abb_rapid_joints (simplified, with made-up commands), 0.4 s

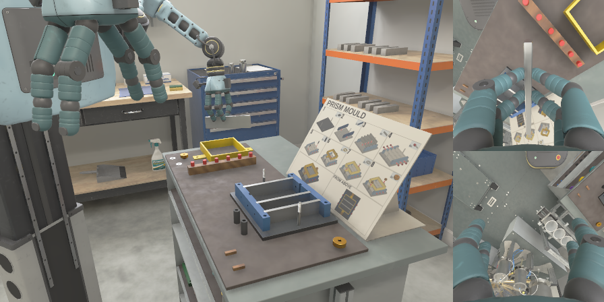R joints -43 133 60 104 -59 89 138, 429 -195 456, 0 0 -100, 0 100 0, 112, tips 19 -66 131, 19 66 131, -19 66 131, -19 -66 131. L joints 54 137 -92 126 -71 48 67, 176 514 225, 14 -14 -98, 4 99 -14, 3, tips 19 9 130, 19 -10 131, -19 -10 131, -19 10 131. Torso joints 890. Base. Camera 709 -457 539, -44 82 -37, 89 46 -3
T_ROB_R: MoveAbsJ [-43.3,132.6,59.6,103.8,-59.0,89.5,138.1], v10, fine, tool0;
T_ROB_R: g_MoveTo 111.7;
T_ROB_R: Set_thumb [18.6,-65.8,131.2];
T_ROB_R: Set_index [18.6,65.7,131.2];
T_ROB_R: Set_middle [-18.6,65.7,131.2];
T_ROB_R: Set_ring [-18.6,-65.7,131.2];
T_ROB_L: MoveAbsJ [54.0,136.8,-91.9,125.8,-70.9,48.2,66.6], v10, fine, tool0;
T_ROB_L: g_MoveTo 3.1;
T_ROB_L: Set_thumb [18.6,9.2,129.8];
T_ROB_L: Set_index [18.6,-10.1,130.6];
T_ROB_L: Set_middle [-18.6,-9.7,131.0];
T_ROB_L: Set_ring [-18.6,9.7,130.7];
Set_torso [890.5];
Set_base [0.0,0.0,0.0];

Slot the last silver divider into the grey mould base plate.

T_ROB_R: MoveAbsJ [-43.3,132.5,59.6,103.9,-59.0,89.5,138.1], v10, fine, tool0;
T_ROB_L: MoveAbsJ [53.7,122.9,-81.8,125.9,-81.8,54.5,50.4], v200, fine, tool0;
T_ROB_L: g_MoveTo 0.0;
T_ROB_L: Set_thumb [18.6,-13.7,116.4];
T_ROB_L: Set_index [18.6,25.5,104.9];
T_ROB_L: Set_middle [-18.6,26.6,104.4];
T_ROB_L: Set_ring [-18.6,-24.0,106.6];
Set_base [-0.2,-0.1,0.0];
